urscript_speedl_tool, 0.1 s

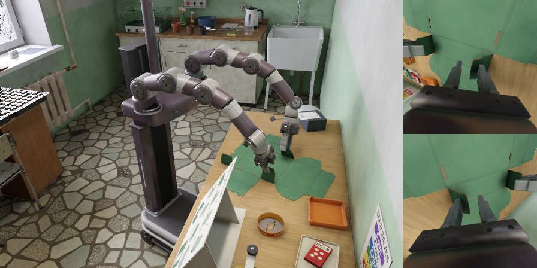R 264 879 1128, 34 88 33, 49 -46 74, 38. L 368 880 1266, -20 88 -42, 57 46 68, 38. Base. Camera 947, -3 52 85, 100 5 0

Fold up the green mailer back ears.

speedl(in_tool([0.007, 0.026, 0.092, -0.05, 0.03, -0.01]), a=5) # right
rq_move(168) # right
speedl(in_tool([-0.003, -0.023, 0.092, -0.02, 0.01, -0.02]), a=5) # left
rq_move(169) # left
set_base([0.000, 0.000, 0.00])
